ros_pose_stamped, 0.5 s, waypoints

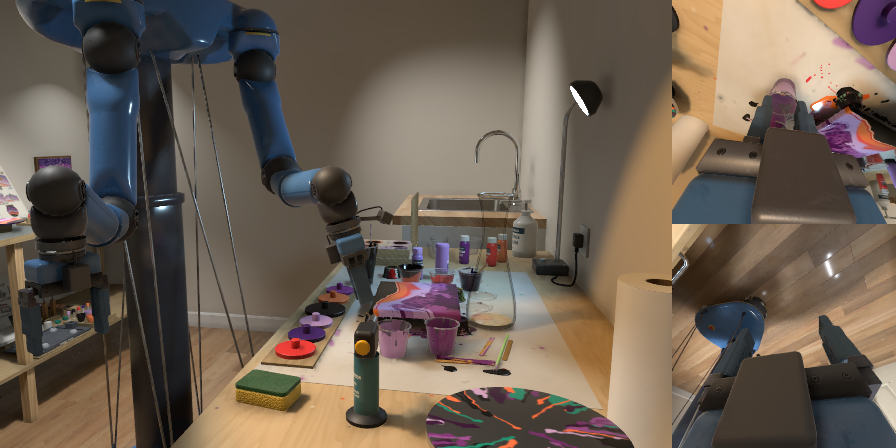R 363 -499 132, 0 0 -100, 1 -100 0, 94. L 607 -42 127, 24 14 -96, -68 73 -7, 34. Base. Camera 1161 -898 426, -58 80 -15, 81 59 -1
right_pose: {position: {x: 0.3631, y: -0.4986, z: 0.1318}, orientation: {x: -1.000, y: -0.003, z: -0.001, w: 0.001}}
right_gripper: {position: 0.0940}
left_pose: {position: {x: 0.6071, y: -0.0416, z: 0.1269}, orientation: {x: -0.368, y: 0.919, z: 0.018, w: 0.139}}
left_gripper: {position: 0.0338}
base: {forward: 0.0000, left: 0.0000, turn_left: 0.000}

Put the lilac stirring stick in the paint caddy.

right_pose: {position: {x: 0.3630, y: -0.4987, z: 0.1318}, orientation: {x: -1.000, y: -0.003, z: -0.001, w: 0.001}}
left_pose: {position: {x: 0.6116, y: -0.0385, z: 0.1114}, orientation: {x: -0.369, y: 0.919, z: 0.017, w: 0.139}}
left_gripper: {position: 0.0218}
